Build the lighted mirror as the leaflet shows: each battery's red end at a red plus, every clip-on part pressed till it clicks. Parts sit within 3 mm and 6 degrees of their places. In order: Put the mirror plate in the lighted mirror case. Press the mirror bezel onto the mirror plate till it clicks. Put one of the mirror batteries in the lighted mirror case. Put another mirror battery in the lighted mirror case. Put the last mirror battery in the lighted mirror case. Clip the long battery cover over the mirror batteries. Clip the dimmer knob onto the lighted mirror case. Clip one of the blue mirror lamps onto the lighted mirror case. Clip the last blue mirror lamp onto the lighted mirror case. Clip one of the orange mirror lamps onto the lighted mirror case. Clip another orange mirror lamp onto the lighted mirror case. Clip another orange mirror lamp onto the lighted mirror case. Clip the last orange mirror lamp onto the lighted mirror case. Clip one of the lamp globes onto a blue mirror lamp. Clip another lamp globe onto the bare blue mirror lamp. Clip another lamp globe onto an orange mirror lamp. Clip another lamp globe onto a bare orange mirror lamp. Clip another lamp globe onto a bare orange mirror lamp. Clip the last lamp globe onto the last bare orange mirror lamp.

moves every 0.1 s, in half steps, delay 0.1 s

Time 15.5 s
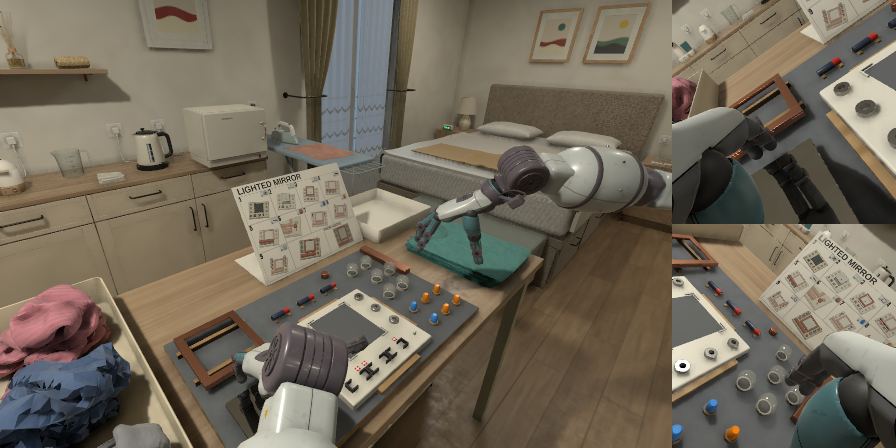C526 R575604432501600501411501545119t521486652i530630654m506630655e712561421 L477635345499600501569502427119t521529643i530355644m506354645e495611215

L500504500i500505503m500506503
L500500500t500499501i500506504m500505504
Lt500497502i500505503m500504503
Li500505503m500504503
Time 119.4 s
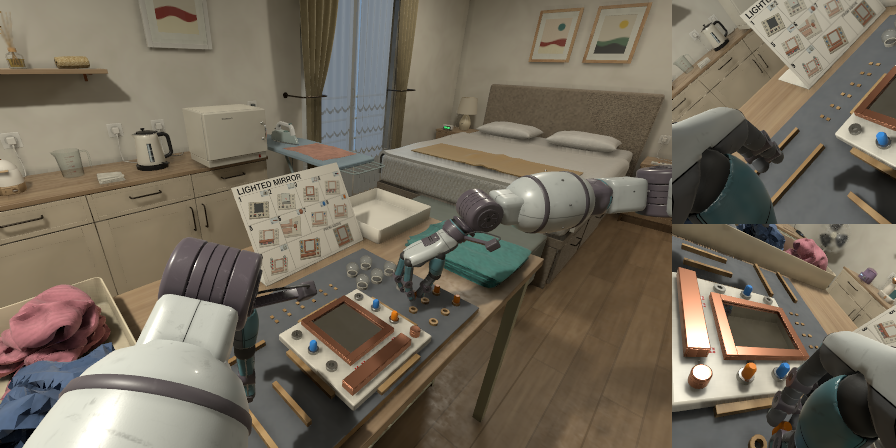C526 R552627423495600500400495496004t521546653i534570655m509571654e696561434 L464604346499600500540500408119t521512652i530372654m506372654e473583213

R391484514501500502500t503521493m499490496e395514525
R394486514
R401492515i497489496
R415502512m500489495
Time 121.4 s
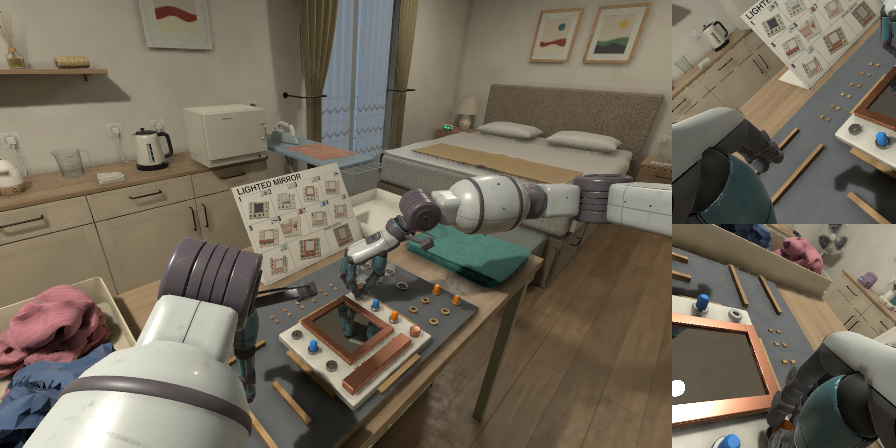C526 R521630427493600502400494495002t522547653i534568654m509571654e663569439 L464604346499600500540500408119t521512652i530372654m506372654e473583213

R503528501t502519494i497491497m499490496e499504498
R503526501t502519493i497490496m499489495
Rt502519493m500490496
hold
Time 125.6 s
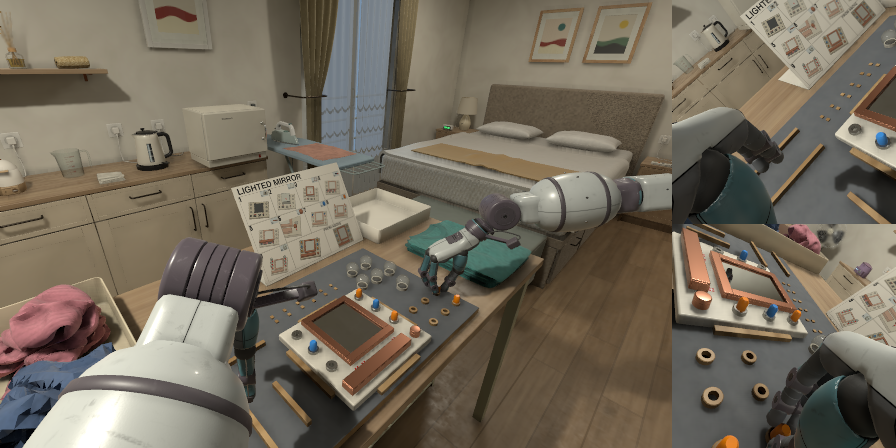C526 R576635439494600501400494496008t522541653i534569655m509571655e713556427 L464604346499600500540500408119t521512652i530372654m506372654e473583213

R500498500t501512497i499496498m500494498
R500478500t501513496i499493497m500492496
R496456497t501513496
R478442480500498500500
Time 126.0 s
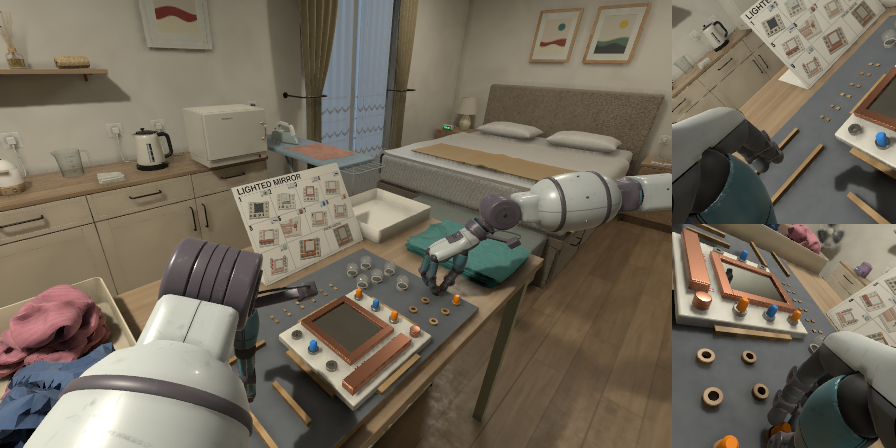C526 R576635439494600501400494496005t522544653i534571654m509570655e713555426 L464604346499600500540500408119t521512652i530372654m506372654e473583213

R456446458500496500500t501514496m499492497
R433464436500494500500e446506527
R421484427499494498500
R414492422499494498500
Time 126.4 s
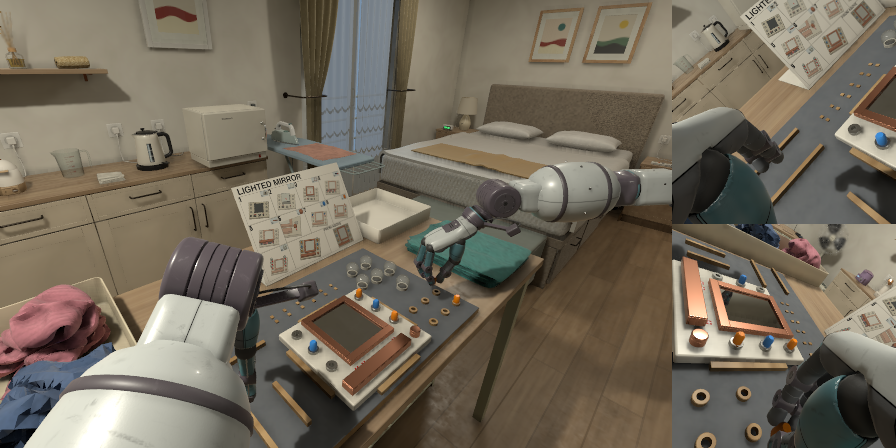C526 R568624432494600501400494494005t522545653i534570654m509570655e708555429 L465604346499600500540500408119t521512652i530372654m506372654e473583213

R416494421498494501500
R418492420499492503500
R418492420501492502500e406524524
R416494421501494502500e402522521
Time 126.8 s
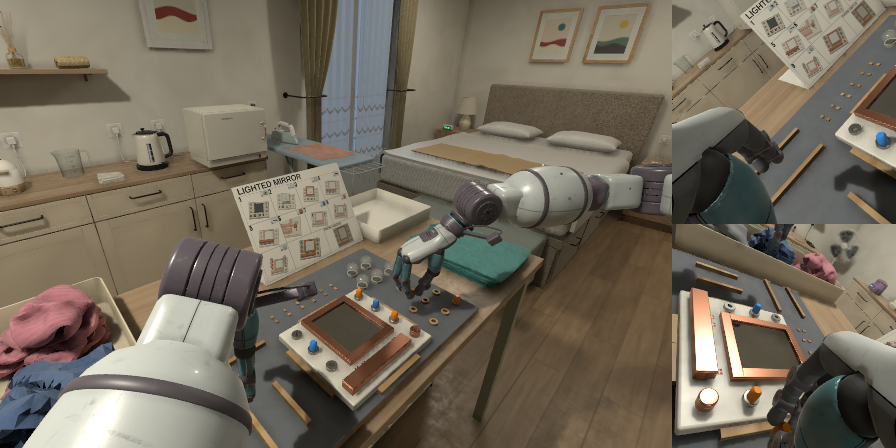C526 R552622417494600500401494490005t522545653i534570654m509569655e690561436 L464604346499600500540500408119t521512652i530372654m506372654e473583213

R416494421500494500500e395524516
R416494421500494500500e395526512
R416492421501494502500e390522507
R418494420501494502500e389522501
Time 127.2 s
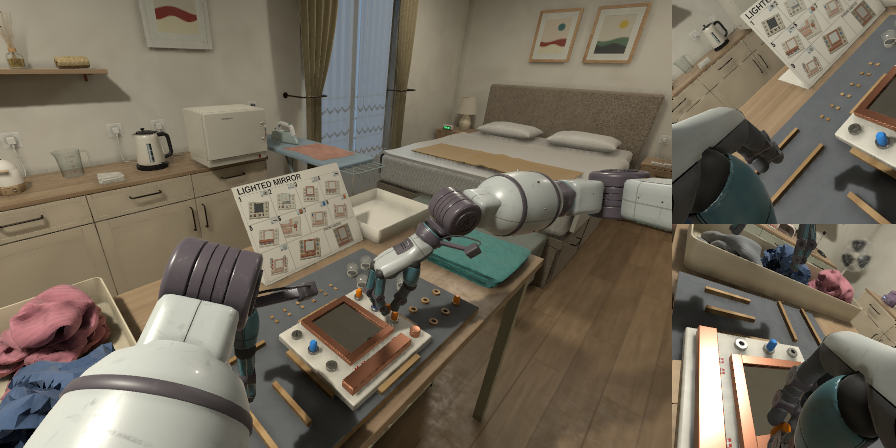C526 R532621399494600500401494485005t522545653i534570654m509569655e669566439 L464604346499600500540500408119t521512652i530372654m506372654e473583213

R418494420500492500500t501516495i498493498m499491496e388520495
R416492421500492500500t500514495i498494498m499492496e388518491
R418498424501494502500t500513496e392518486
R433518436501496502500t501515495i498492497e413524482
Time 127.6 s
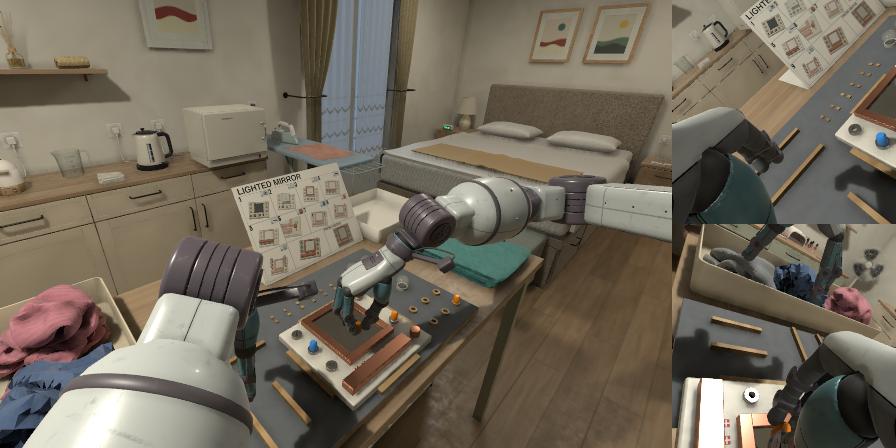C526 R516620384495600499402495480004t522545653i534570654m509569655e645570439 L464604346499600500540500408119t521512652i530372654m506372654e473583213

R451536452499496503500t501517494i498491497m500491496e439528481
R475542475t501519493i498490496m500490495e472528486
R493534492
R501518502m499490495
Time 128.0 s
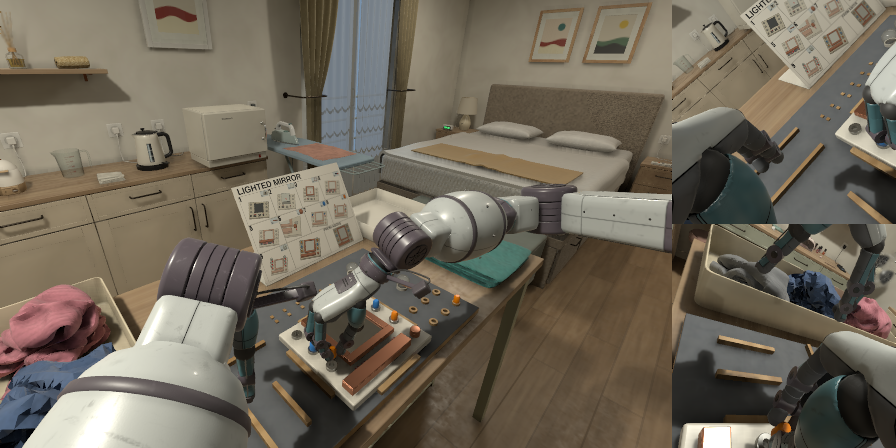C526 R503624371495600499403495477004t522545653i533570654m509569655e630575435 L464604346499600500540500408119t521512652i530372654m506372654e473583213

Rt500513496i499494498m499493497
hold
hold
R500504500502500499500
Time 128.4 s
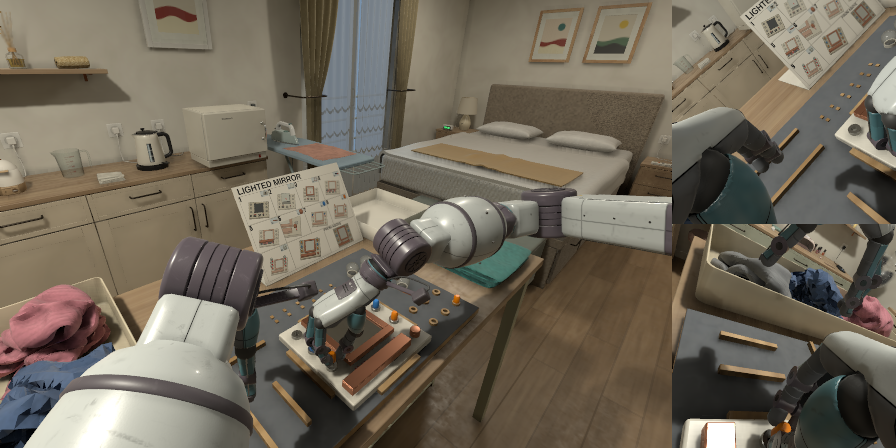C526 R503628371494600499403494477004t522545653i533570654m509569655e631577435 L465604346499600500540500408119t521512652i530372654m506372654e473583213

R499508503504500498500
R499510503
R500510500
R502514499
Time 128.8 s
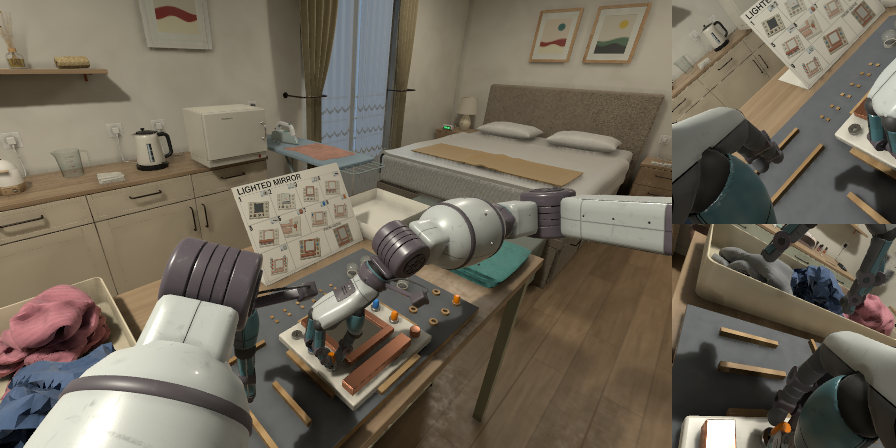C526 R503629372494600501403495477005t522545653i533570654m509569655e630577435 L464604346499600500540500408119t521512652i530372654m506372654e473583213

R500518500t500514495i499493497m499492496
R501524502t501516495i498492497m499491496
R501528502t501518494i498491497m499491496
R501526502t502520493m499491496
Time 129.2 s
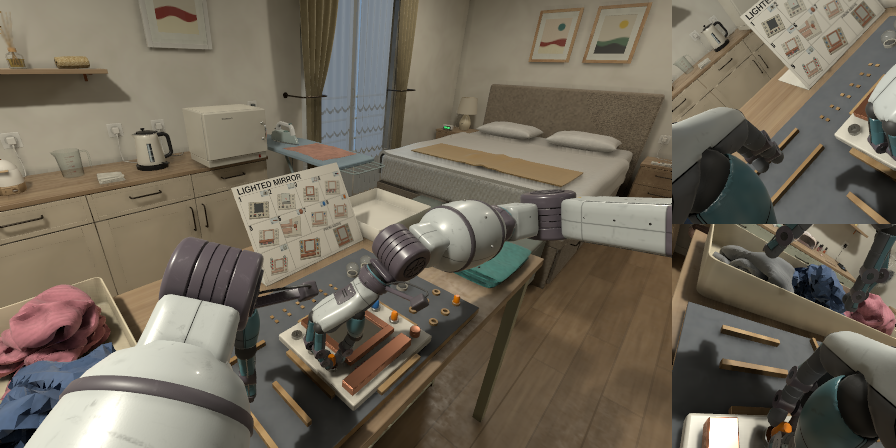C526 R503630372494600501403494477004t521545653i534569654m509569654e631578434 L465604346499600500540500408119t521512652i530372654m506372654e473583213

hold
Rm500490496
hold
R499516503t502514496i499493498m500493497
R500508500t500505499i500498499m499498499
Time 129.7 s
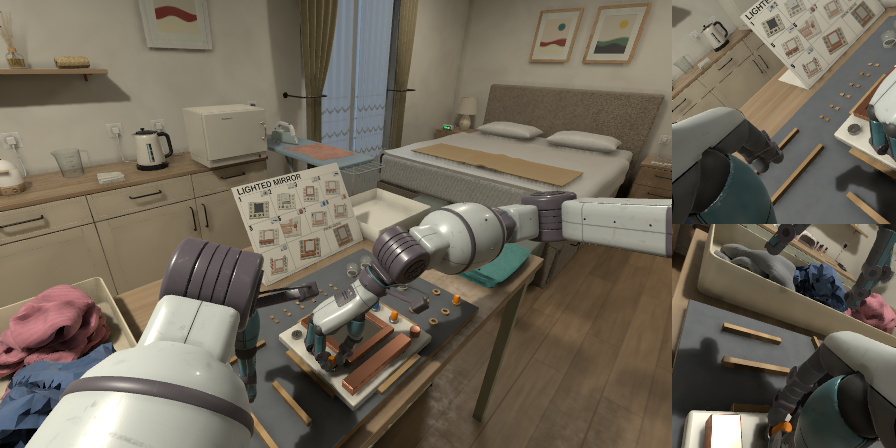C526 R503632372494600501403494477003t522545652i533570654m509568654e631579434 L465604346499600500540500408119t521512652i530372654m506372654e473583213

R500502500500500500500t499500500i499500500m499500500
R500500500t500499500i499501500m499501500
R500498500
R500478500t500499500i500501500m500501500
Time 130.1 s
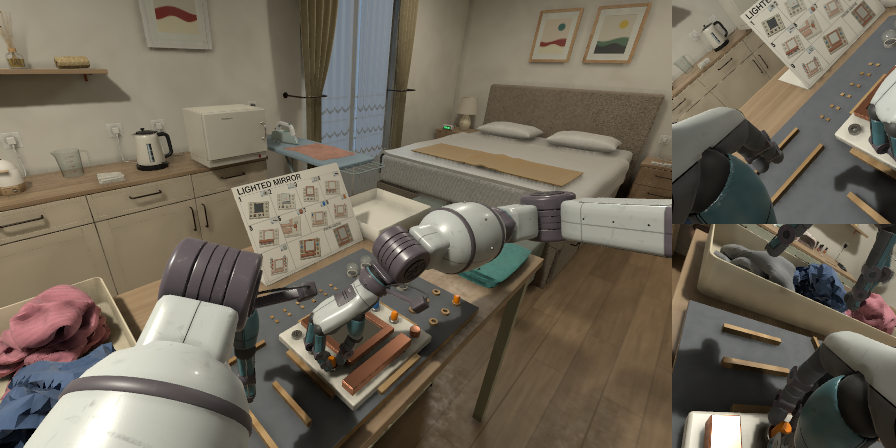C526 R503631371494600501403494477006t521544653i533571654m508569655e631579434 L464604346499600500540500408119t521512652i530372654m506372654e473584213

R504454503t500498500i500503500m500503500
R517432511t500493499i500507499m501509499e515458515
R536430524t500493500i500508500m501510500e536452519
R560456540e569464522
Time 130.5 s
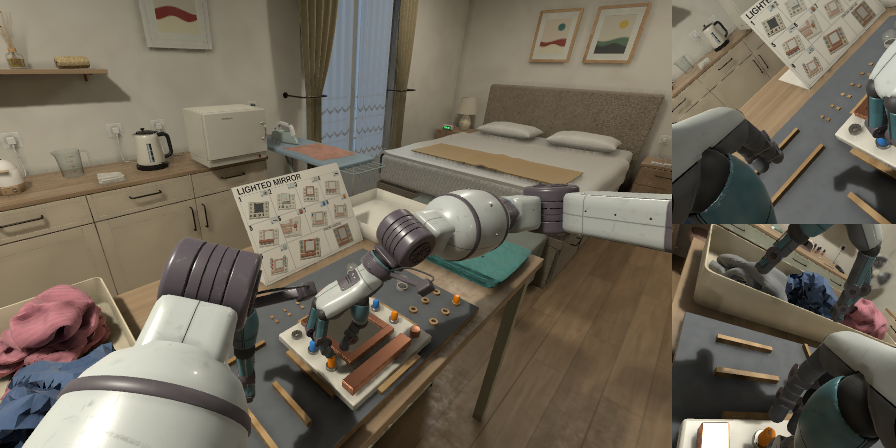C526 R505621373494600501403494477016t521540653i533576654m508576654e632574436 L464604346499600500540500408119t521512652i530372654m506372654e473583213

R581494556e598482517
R592512564e614488513
R592512564e616484508
R591514562e615482501
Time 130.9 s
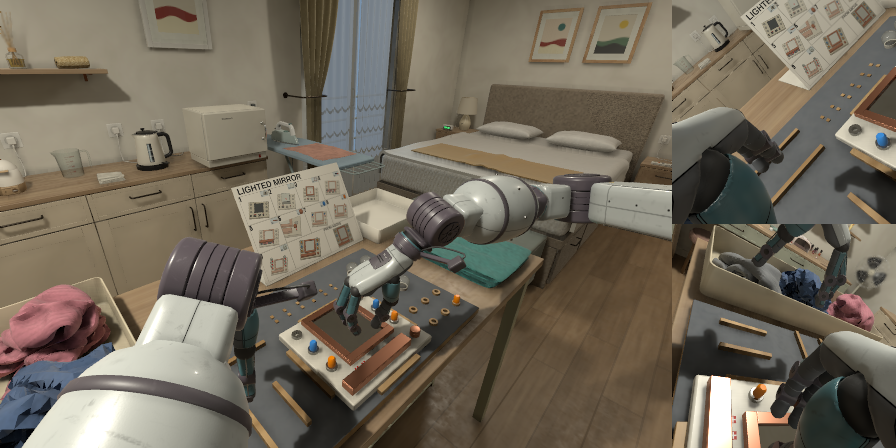C526 R522618384493600501403494477024t521536653i533580654m509581654e651569439 L464604346499600500540500408119t521512652i530372654m506372654e473583213

R589512563e612478496
R589512563e612476492
R589516563e609476486
R589512563497500499500
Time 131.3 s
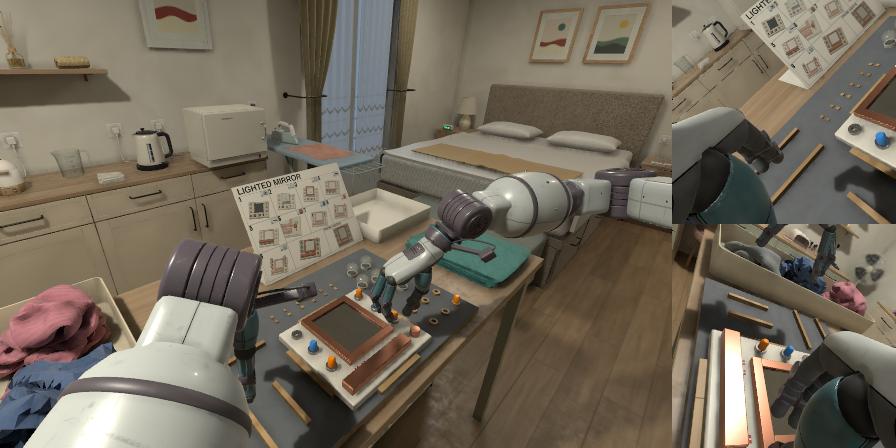C526 R541621397493600501403494477024t521536653i533580654m509581654e675565439 L464604346499600500540500408119t521512652i530372654m506372654e473583213

R589512563
R589512563
R589512563
R589512563
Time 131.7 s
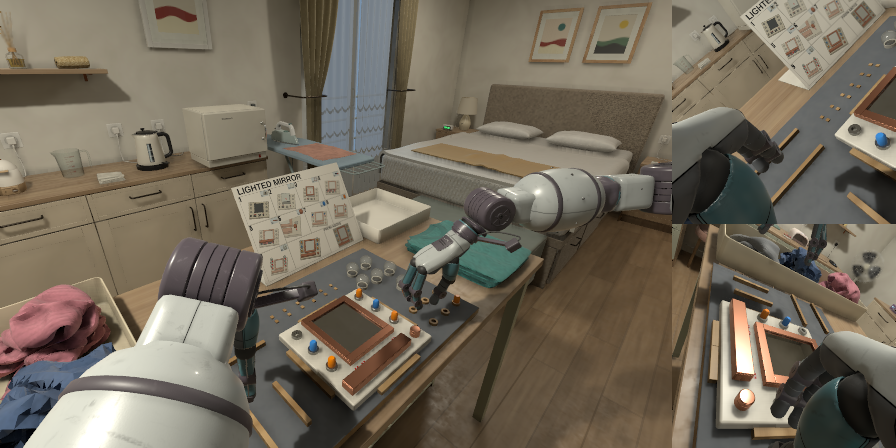C526 R560623410493600500403493477024t521536653i533580654m509581654e697559434 L464604346499600500540500408119t521512652i530372654m506372654e473583213

R589512563
R588512561499500498500e574464464
R583514560
R562516546
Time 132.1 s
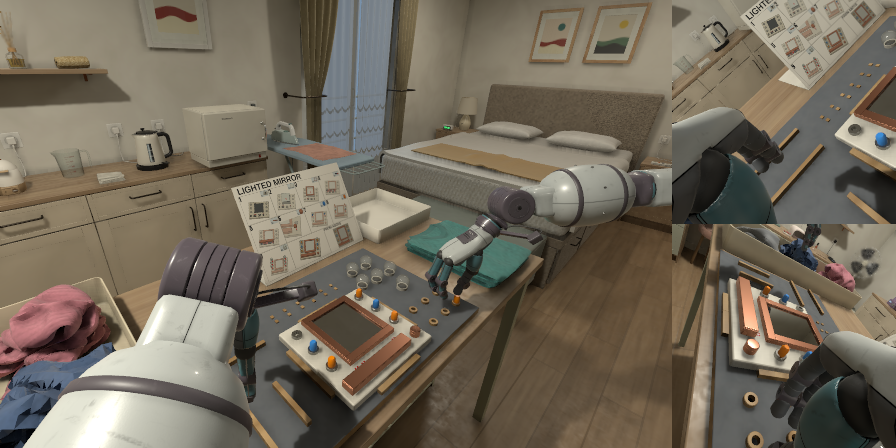C526 R577626422494600499403494477024t521536653i533580654m509581654e715553426 L464604346499600500540500408119t521512652i530372654m506372654e473583213

R540520528
R518514513
hold
hold
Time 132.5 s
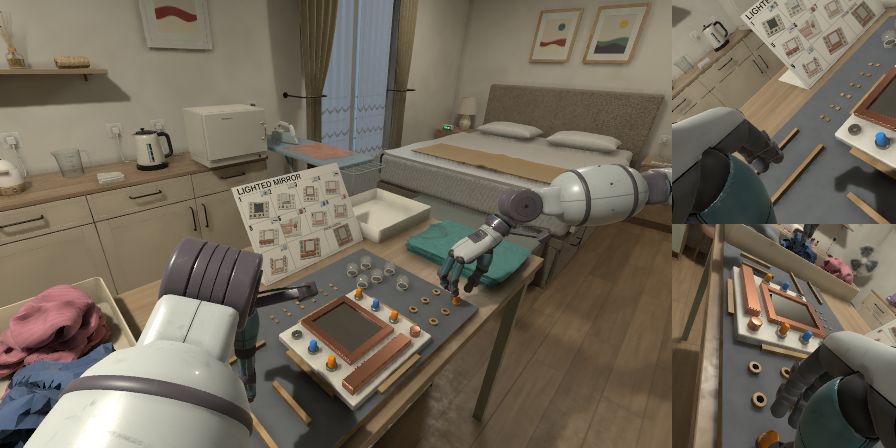C526 R586629429494600499403494477024t521536653i533580654m509581654e722550422 L464604346499600500540500408119t521512652i530372654m506372654e473583213

hold
hold
R499514498t500502500i500499500m500498500
R497526499t500505500i500496500m500495500
R497532499
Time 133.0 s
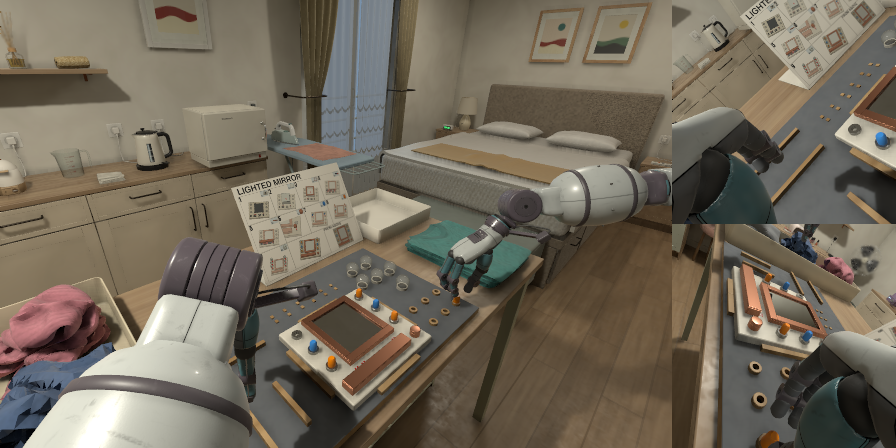C526 R586630429494600499403494477024t521536653i533580654m509580654e722550422 L464604346499600500540500408119t521512652i530372654m506372654e473583213

R498528501t500504500i500496500m500495500
R500518500t500504500i500496500m500495500
R500506500i500496500m500495500
Rt500504500i500495500m500495500
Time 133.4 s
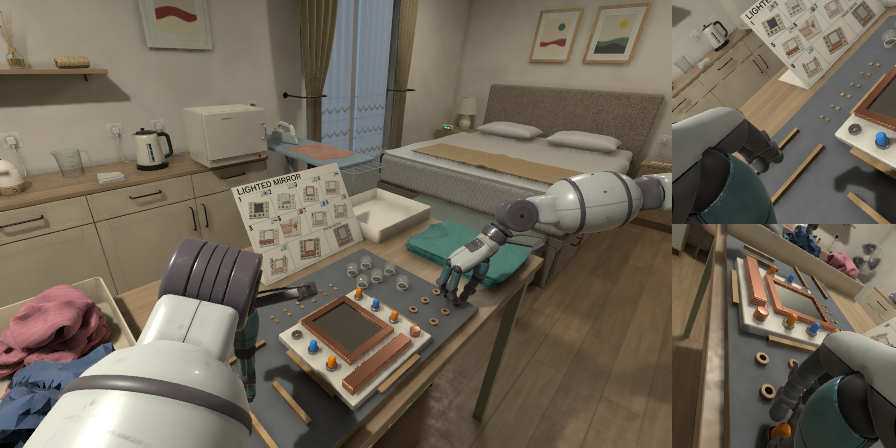C526 R586635428494600499403494477014t521541653i533576654m509575655e721552423 L464604346499600500540500408119t521512652i530372654m506372654e473583213

Rt500504500i500495500m500495500
Rt500499500i500495500m500500499
Rt500503499i500499499m500498499
Rt501509497i499498498m500496497
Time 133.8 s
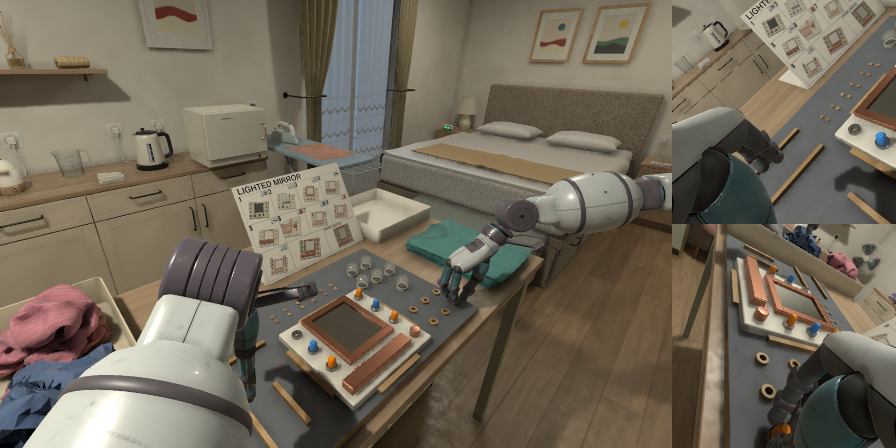C526 R586635428494600499403494477008t522543654i534571655m509570655e721552423 L464604346499600500540500408119t521512652i530372654m506372654e473583213

Rt501512496i499498498m500495498
R500496500t501512497i499496499m500495498
R500478500t501513496i499494498m499494497
R496458497t501513496i499493498m499493497
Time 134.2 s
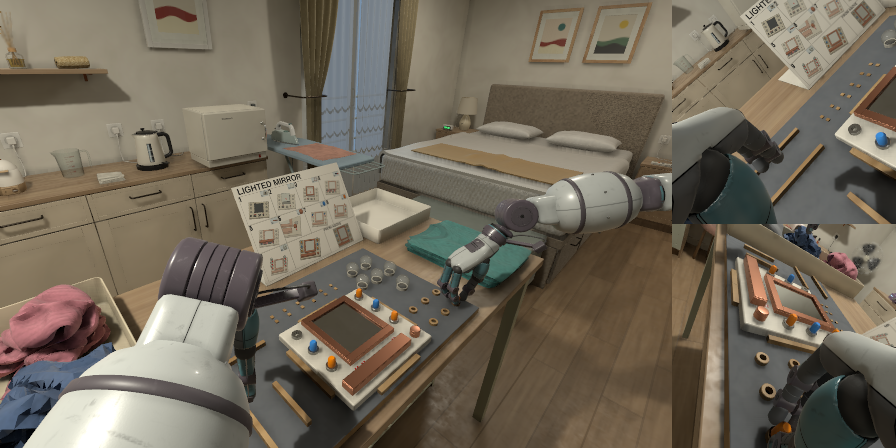C526 R586635428494600499403494477006t522545653i533572654m509570654e721552423 L464604346499600500540500408119t521512652i530372654m506372654e473583213

R476446490t501514496i499492498m499492497
R451448481m500493497
R421468472t501513496i499493498e438516536
R402488467e415524544
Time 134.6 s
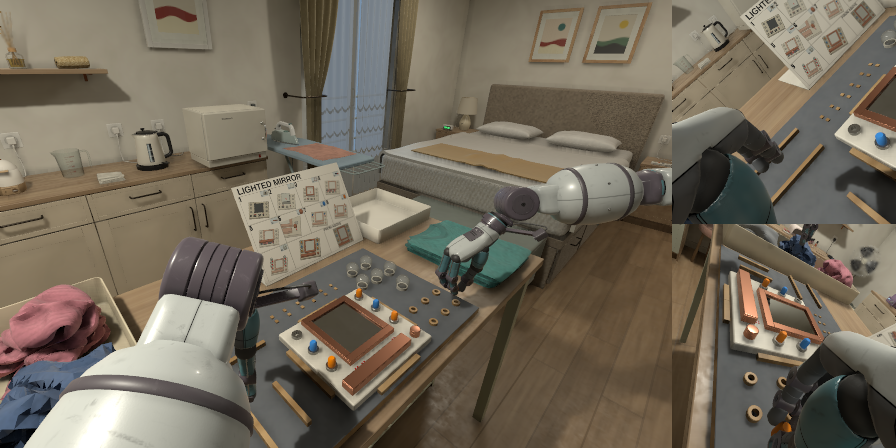C526 R581625427494600499403494477004t522545653i534570655m508569654e718551424 L465604346499600500540500408119t521512652i530372654m506372654e473583213

R394500464t501514495
R394498464t501516494i498492497m499492497
R398500462t501518493i498491496m499491496
R398498462t501519493e396526531
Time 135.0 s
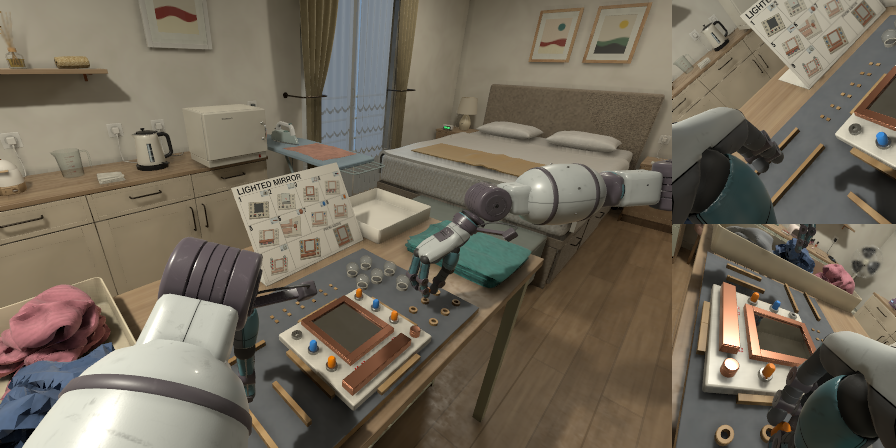C526 R562624421494600499403494477004t522545653i534570655m509569654e699558433 L464604346499600500540500408119t521512652i530372654m506372654e473583213

R397500461e394522526
R395498462
R396498463
R398500462
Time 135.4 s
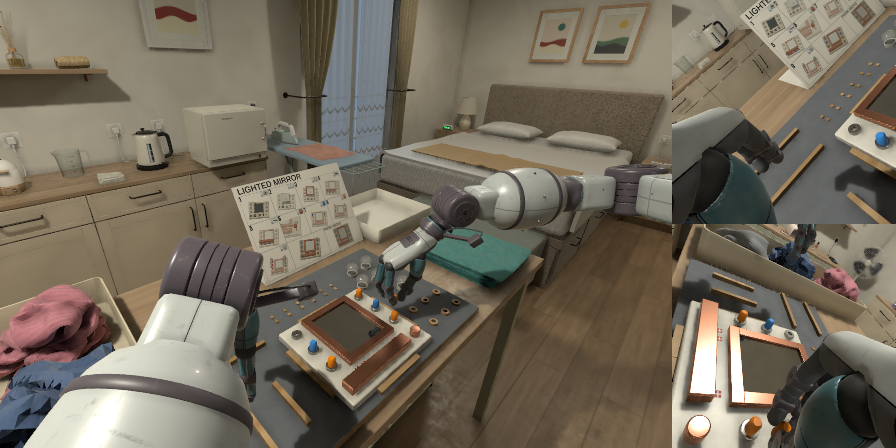C526 R541624413495600499403495477004t522546653i534570654m508569654e677563439 L464604346499600500540500408119t521512652i530372654m506372654e473583213

R398500462e391516505
R396498463e391512500
R396498463e391512496
R398500462e392514490
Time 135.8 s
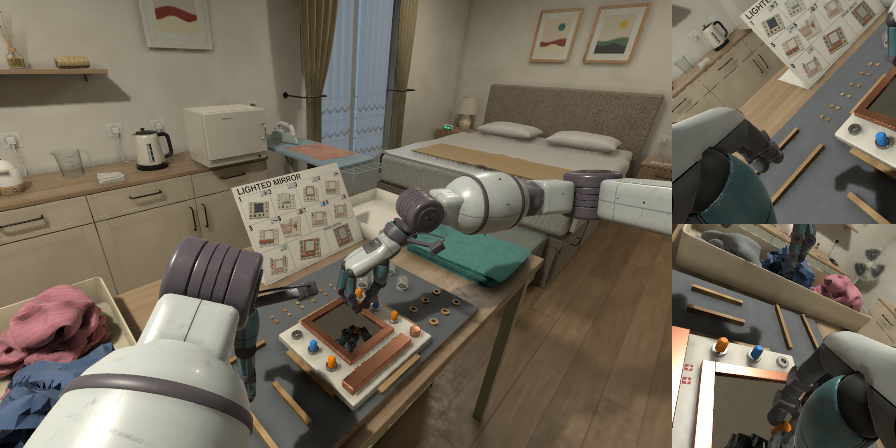C526 R516623404495600499403495477004t522546653i534570654m508569654e653567440 L464604346499600500540500408119t521512652i530372654m506372654e473583213

R396500463e394512485
R397500465e395510480
R407506467e405510476
R421512472e421512477
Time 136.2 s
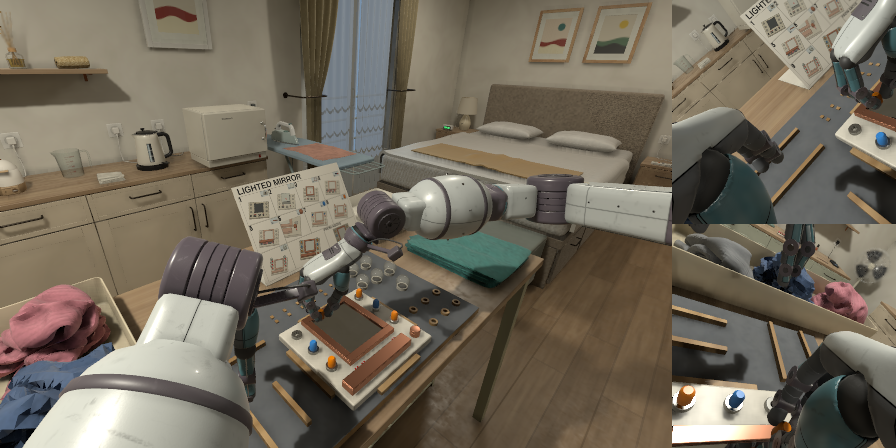C526 R497623397495600499403495477004t522546653i534570654m508569654e630569437 L464604346499600500540500408119t521512652i530372654m506372654e473583213

R453520485e455514484
R484524495e486514492
R501518502
Rt501513496i498494498m500494497
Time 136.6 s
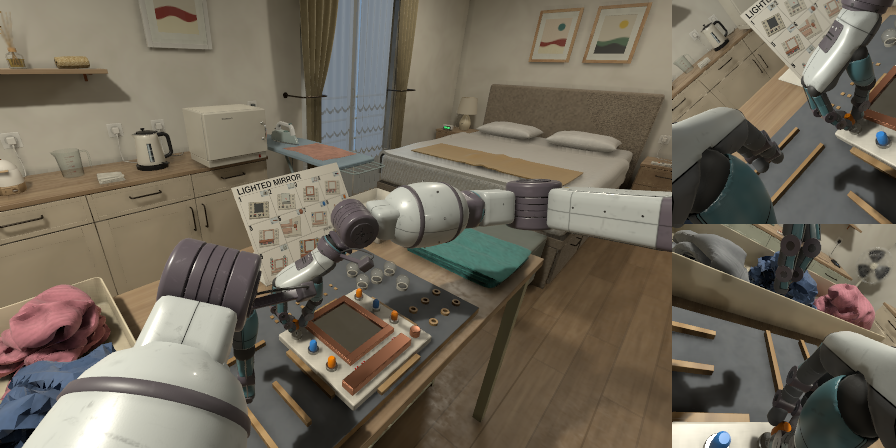C526 R483626393495600499403495477004t522546652i534570654m508569654e619571433 L464604346499600500540500408119t521512652i530372654m506372654e473583213

hold
hold
R502502499
hold
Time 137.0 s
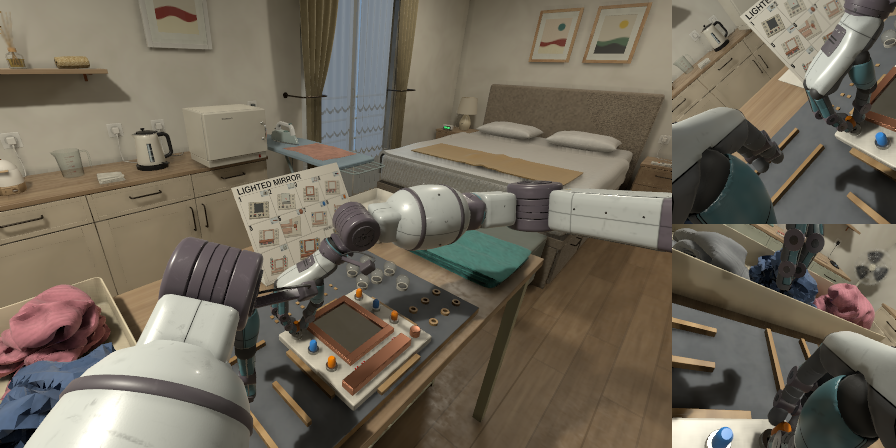C526 R483628393494600500403494477004t522545653i533571654m509569654e620572433 L464604346499600500540500408119t521512652i530372654m506372654e473583213

R503504501501502502500
R501506502
R500508500502500499500
R500510500
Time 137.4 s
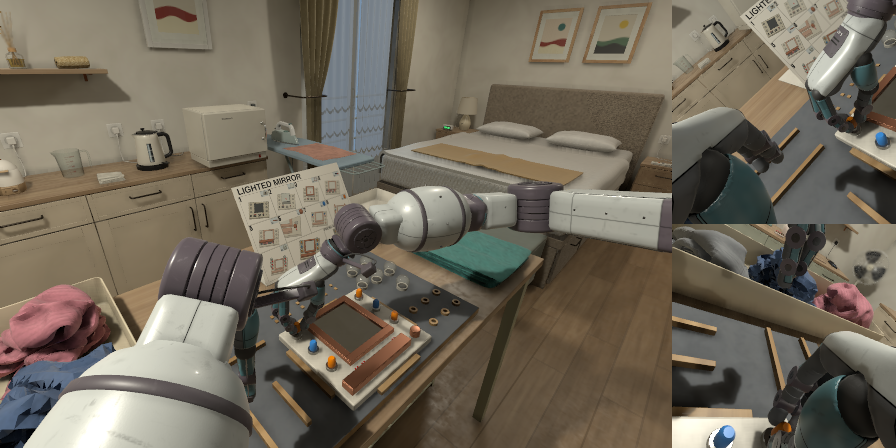C526 R483629393493600500403493478004t522545653i533571654m509569654e620573433 L464604346499600500540500408119t521512652i530372654m506372654e473583213

R500514500
R501520502t500514495i499493497
R501524502t500516495i499492497m500493497
R503530501t501518494i499491497m500492497
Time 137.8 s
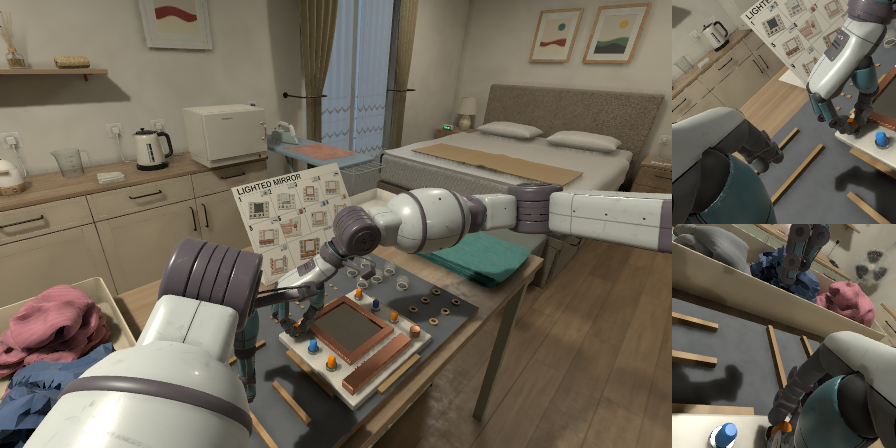C526 R483630393494600501403494477004t522545653i533571654m509569654e620573433 L464604346499600500540500408119t521512652i530372654m506372654e473583213

hold
R500522500t501518493m499491496
R500520500499500498500t502518493
hold
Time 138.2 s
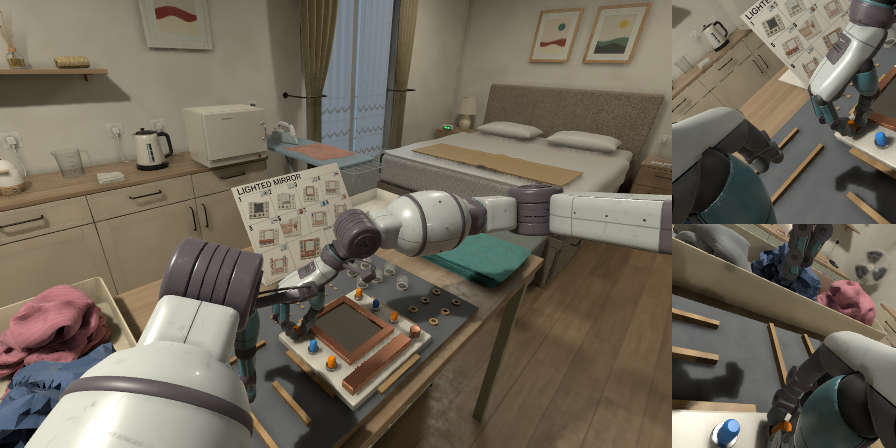C526 R483632393493600501403493477003t522546653i534570654m509569654e620574433 L465604346499600500540500408119t521512652i530372654m506372654e473583213

R501518502t501514496i498494498m500493497
R500510500t500505499i499498499m500498499
R500502500t500499500i500501500m500501500
R500502500500500500500
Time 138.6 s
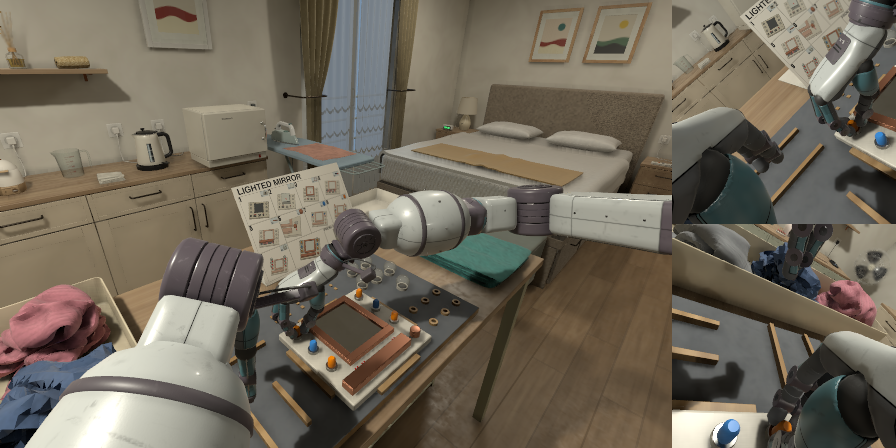C526 R483631393493600501403494477005t522545653i534571654m509570654e620574433 L465604346499600500540500408119t521512652i530372654m506372654e473583213

R500498500t500499500m500501500
R500480500t500499500i500501500m500501500
R503460505500502500500t500497500i500503500m500503500
R519452526500508500500t500492500i500507500m500509500e522468515
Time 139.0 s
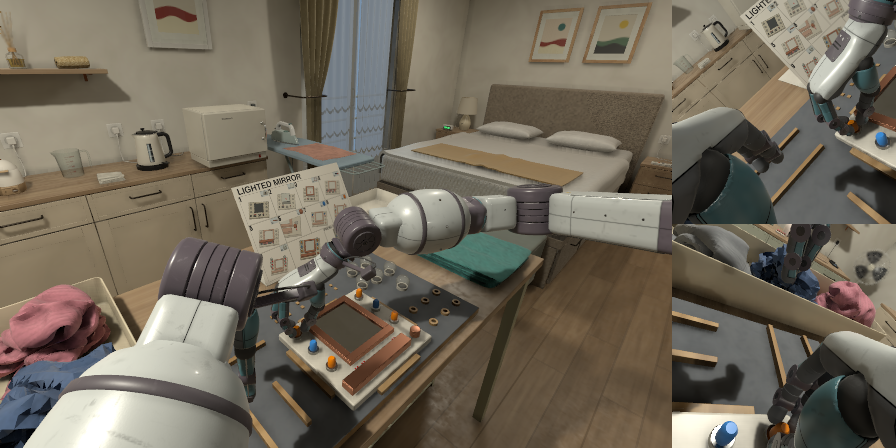C526 R483629393493600501403493477008t522543653i534573654m509571654e620574433 L464604346499600500540500408119t521512652i530372654m506372654e473583213

R542462552501516497500t500489500i500510500m500512500
R556478574499520498500t499488500i500512500m500512500
R563492582498522496500t499488500i499512500m500511500
R565502585498524496500t500489500i499511500m500510500e573490517
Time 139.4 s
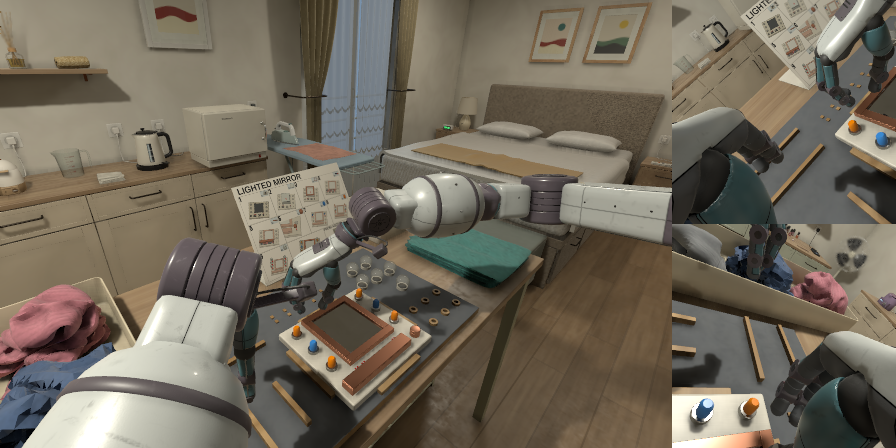C526 R492622404494600501401494489032t521532653i534584654m509584654e629569437 L464604346499600500540500408119t521512652i530372654m506372654e473583213

R562500585501524497500t500493501e572486515
R564500584501524497500e572488511
R564500584501524497500e570490507
R565502585498524496500e566490505
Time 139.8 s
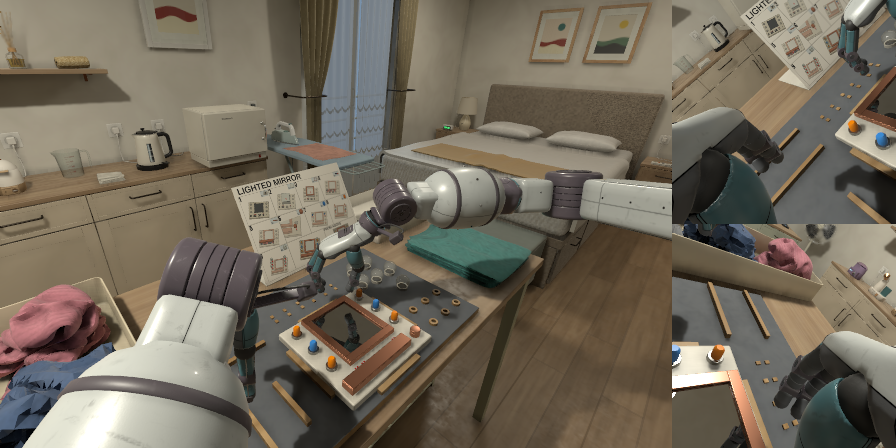C526 R506622422496600502400496507049t521523653i533593654m509593654e645567440 L464604346499600500540500408119t521512652i530372654m506372654e473583213

R565504585498524496500e564490504
R562500585498524496500e563488502
R558502578501522497500e555490500
R540514553501516497500
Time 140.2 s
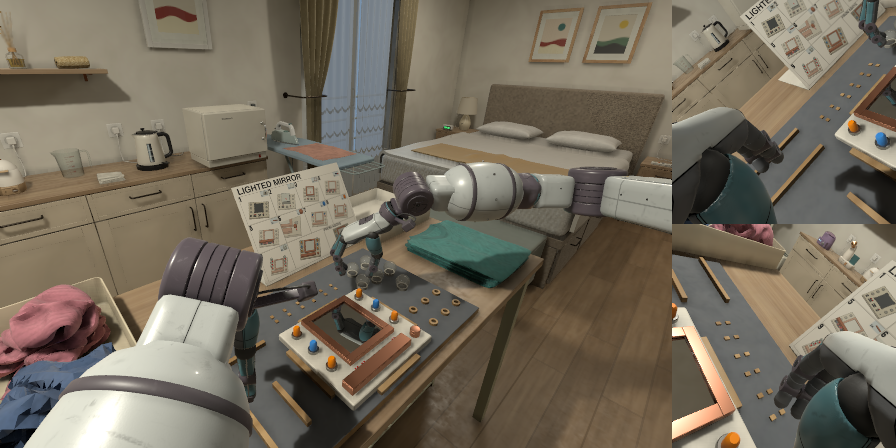C526 R519622440498600501403498524049t521523654i533593654m509593654e659565440 L464604346499600500540500408119t521512652i530372654m506372654e473583213

R520528528
R505524509500502500500
hold
hold
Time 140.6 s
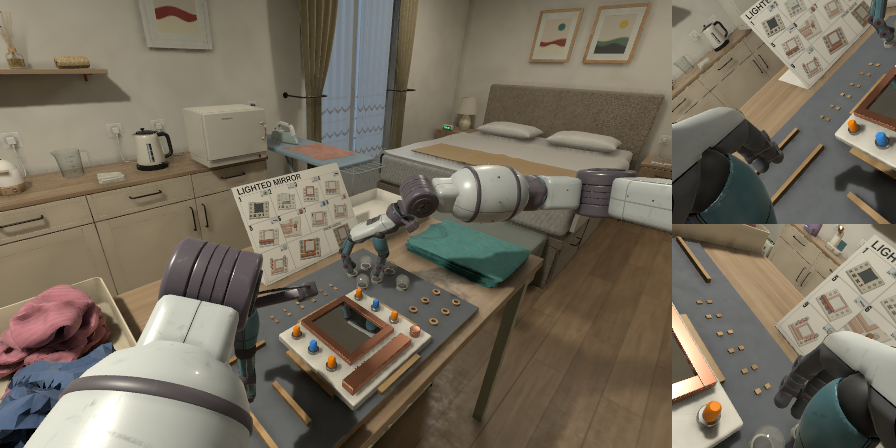C526 R524626445498600501404498529049t521523654i533593654m509593654e664565440 L464604346499600500540500408119t521512652i530372654m506372654e473583213

hold
R500516500t500505500m500499501
R500534500t500508500i500496501m500496501
R500544500i500496500
